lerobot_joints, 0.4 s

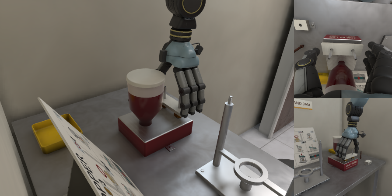R joints 19 36 19 107 -14 36 -108, 714 -32 914, 6 5 -100, -43 90 2, 144, tips 0 -85 176, 30 83 178, 0 82 178, -30 83 179. Torso joints 499. Camera 911 572 1268, -16 -85 -50, -98 18 1
{"j1.pos": 18.7, "j2.pos": 35.9, "j3.pos": 18.9, "j4.pos": 107.2, "j5.pos": -13.7, "j6.pos": 35.6, "j7.pos": -107.9, "grip.pos": 95, "thumb_x.pos": 0.0, "thumb_y.pos": -85.1, "thumb_z.pos": 176.4, "index_x.pos": 30.3, "index_y.pos": 83.3, "index_z.pos": 178.4, "middle_x.pos": 0.0, "middle_y.pos": 82.2, "middle_z.pos": 178.5, "ring_x.pos": -30.3, "ring_y.pos": 83.4, "ring_z.pos": 178.5, "t1.pos": 498.5}

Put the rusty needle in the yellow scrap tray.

{"j1.pos": 21.4, "j2.pos": 33.6, "j3.pos": 20.4, "j4.pos": 105.0, "j5.pos": -12.5, "j6.pos": 40.2, "j7.pos": -110.5, "grip.pos": 76, "thumb_x.pos": 0.0, "thumb_y.pos": -72.8, "thumb_z.pos": 176.0, "index_x.pos": 30.3, "index_y.pos": 65.5, "index_z.pos": 177.9, "middle_x.pos": 0.0, "middle_y.pos": 65.0, "middle_z.pos": 178.0, "ring_x.pos": -30.3, "ring_y.pos": 66.3, "ring_z.pos": 178.1, "t1.pos": 498.5}
